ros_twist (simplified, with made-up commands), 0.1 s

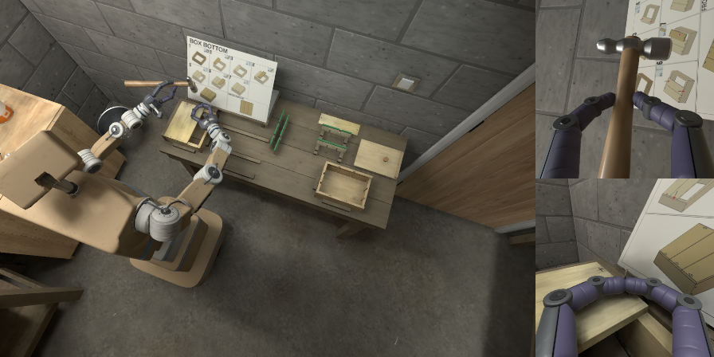R 622 -44 81, 59 81 -3, 81 -59 0, 0, tips 0 -6 130, 0 6 131. L 592 14 260, 83 -51 22, 16 -15 -98, 15, tips 0 16 145, 0 -16 146. Base. Camera -14 -662 1385, 29 12 -95, 35 -94 -1

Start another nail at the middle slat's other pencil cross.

right_twist: {linear: {x: -0.001, y: -0.003, z: 0.001}, angular: {x: 0.00, y: 0.00, z: 0.00}}
right_gripper: {position: 0.000}
right_thumb: {thumb_x: 0.000, thumb_y: 0.000, thumb_z: 0.000}
right_index: {index_x: 0.000, index_y: 0.000, index_z: 0.000}
left_twist: {linear: {x: -0.003, y: -0.006, z: 0.012}, angular: {x: 0.00, y: 0.00, z: 0.00}}
left_gripper: {position: 0.001}
left_thumb: {thumb_x: 0.000, thumb_y: 0.000, thumb_z: 0.000}
left_index: {index_x: 0.000, index_y: 0.000, index_z: 0.000}
cmd_vel: {linear: {x: 0.000, y: 0.000}, angular: {z: 0.00}}
